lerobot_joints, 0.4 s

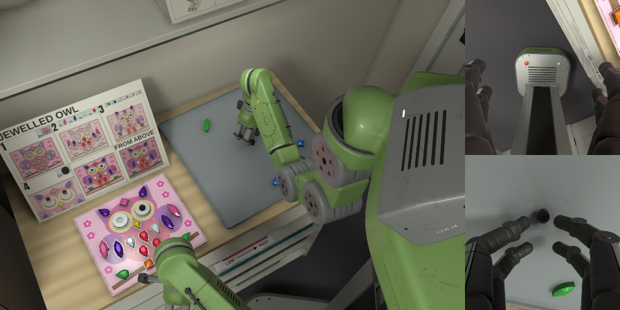R joints 63 -3 35 75 129 136 6, 268 -567 41, 0 0 -100, 49 87 0, 26, tips 18 -21 147, 18 21 147, -18 20 146, -18 -21 147. L joints -32 -33 85 58 124 142 -114, 389 6 135, 0 0 -100, 0 -100 0, 126, tips 18 74 147, 18 -74 147, -18 -74 147, -18 74 147. Torso joints 745. Base. Camera 291 284 1224, 2 -54 -84, -99 -11 5
{"right_j1.pos": 63.0, "right_j2.pos": -3.3, "right_j3.pos": 35.3, "right_j4.pos": 74.7, "right_j5.pos": 129.1, "right_j6.pos": 135.6, "right_j7.pos": 5.7, "right_grip.pos": 21, "right_thumb_x.pos": 18.1, "right_thumb_y.pos": -21.1, "right_thumb_z.pos": 147.0, "right_index_x.pos": 18.4, "right_index_y.pos": 21.1, "right_index_z.pos": 146.7, "right_middle_x.pos": -18.4, "right_middle_y.pos": 20.4, "right_middle_z.pos": 146.4, "right_ring_x.pos": -18.4, "right_ring_y.pos": -20.6, "right_ring_z.pos": 146.7, "left_j1.pos": -31.8, "left_j2.pos": -33.1, "left_j3.pos": 85.3, "left_j4.pos": 57.9, "left_j5.pos": 124.2, "left_j6.pos": 142.5, "left_j7.pos": -114.0, "left_grip.pos": 100, "left_thumb_x.pos": 18.4, "left_thumb_y.pos": 74.0, "left_thumb_z.pos": 146.6, "left_index_x.pos": 18.4, "left_index_y.pos": -74.1, "left_index_z.pos": 146.5, "left_middle_x.pos": -18.4, "left_middle_y.pos": -74.1, "left_middle_z.pos": 146.5, "left_ring_x.pos": -18.4, "left_ring_y.pos": 74.1, "left_ring_z.pos": 146.5, "t1.pos": 745.3, "forward.pos": 0.0, "left.pos": 0.0, "turn_left.pos": 0.0}

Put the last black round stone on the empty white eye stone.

{"right_j1.pos": 62.8, "right_j2.pos": -3.2, "right_j3.pos": 34.6, "right_j4.pos": 74.8, "right_j5.pos": 129.7, "right_j6.pos": 134.6, "right_j7.pos": 6.5, "right_grip.pos": 21, "right_thumb_x.pos": 18.1, "right_thumb_y.pos": -20.4, "right_thumb_z.pos": 147.0, "right_index_x.pos": 18.4, "right_index_y.pos": 21.0, "right_index_z.pos": 146.8, "right_middle_x.pos": -18.4, "right_middle_y.pos": 20.3, "right_middle_z.pos": 146.2, "right_ring_x.pos": -18.4, "right_ring_y.pos": -20.5, "right_ring_z.pos": 146.5, "left_j1.pos": -31.8, "left_j2.pos": -33.1, "left_j3.pos": 85.4, "left_j4.pos": 57.8, "left_j5.pos": 124.2, "left_j6.pos": 142.5, "left_j7.pos": -114.0, "left_grip.pos": 100, "left_thumb_x.pos": 18.4, "left_thumb_y.pos": 74.0, "left_thumb_z.pos": 146.6, "left_index_x.pos": 18.4, "left_index_y.pos": -74.1, "left_index_z.pos": 146.5, "left_middle_x.pos": -18.4, "left_middle_y.pos": -74.1, "left_middle_z.pos": 146.5, "left_ring_x.pos": -18.4, "left_ring_y.pos": 74.1, "left_ring_z.pos": 146.5, "t1.pos": 745.3, "forward.pos": 0.0, "left.pos": 0.1, "turn_left.pos": 0.0}
